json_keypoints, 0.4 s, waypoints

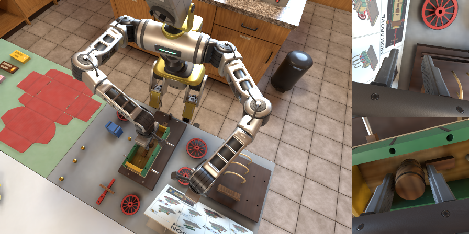R 432 33 125, 0 0 -100, 99 -11 0, 48. L 559 284 144, -1 0 -100, -98 20 1, 36. Base. Camera 697 235 953, -45 -14 -88, -34 94 2
{"right": {"points": [432.7, 33.3, 245.3, 398.4, 36.9, 125.4, 466.2, 29.3, 125.2]}, "left": {"points": [559.8, 283.9, 264.0, 531.7, 289.5, 144.2, 586.4, 278.3, 143.8]}, "base": [0.0, 0.0, 0.000]}

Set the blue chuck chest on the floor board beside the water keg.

{"right": {"points": [432.2, 31.0, 277.4, 398.2, 35.9, 157.5, 465.6, 25.9, 157.3]}, "left": {"points": [560.1, 283.6, 263.9, 531.9, 289.3, 144.1, 586.6, 278.1, 143.7]}, "base": [-0.1, 0.0, 0.000]}
